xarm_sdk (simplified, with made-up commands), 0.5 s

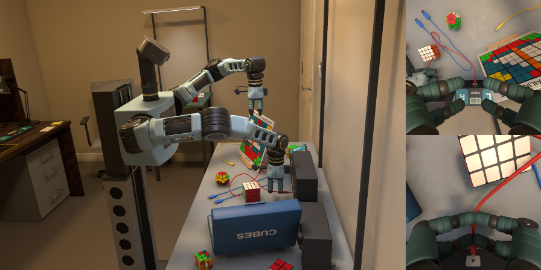R 527 -35 36, -3 0 -100, -1 100 0, 0, tips 19 -5 109, 19 7 109, -19 7 109, -19 -7 109. L 451 190 289, 0 0 -100, 1 100 0, 23, tips 19 20 109, 19 -19 109, -19 -20 109, -19 20 109. Base. Camera 527 -1232 701, -21 92 -32, 98 19 -8
right.set_servo_cartesian([527.1, -35.1, 35.8, 180.0, -1.7, -179.7])
right.set_gripper_position(0)
right.move_thumb(18.6, -4.7, 108.9)
right.move_index(18.6, 7.1, 109.0)
right.move_middle(-18.6, 6.9, 108.6)
right.move_ring(-18.6, -7.3, 108.7)
left.set_servo_cartesian([450.7, 189.9, 288.8, 179.9, 0.0, 179.5])
left.set_gripper_position(174)
left.move_thumb(18.6, 19.9, 109.1)
left.move_index(18.6, -19.3, 108.9)
left.move_middle(-18.6, -19.7, 108.8)
left.move_ring(-18.6, 19.7, 109.1)
base.move(0.0, 0.0, 0.0)

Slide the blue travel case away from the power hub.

right.set_servo_cartesian([547.7, -35.9, 35.5, 180.0, -1.6, -179.7])
right.move_thumb(18.6, 2.3, 102.9)
right.move_index(18.6, -4.1, 99.9)
right.move_middle(-18.6, -3.5, 100.1)
right.move_ring(-18.6, 3.2, 100.2)
left.set_servo_cartesian([450.3, 189.9, 289.0, 179.9, -0.1, 179.5])
left.set_gripper_position(176)
left.move_thumb(18.6, 20.3, 109.2)
left.move_index(18.6, -20.0, 109.1)
left.move_middle(-18.6, -20.1, 109.0)
left.move_ring(-18.6, 20.0, 109.0)
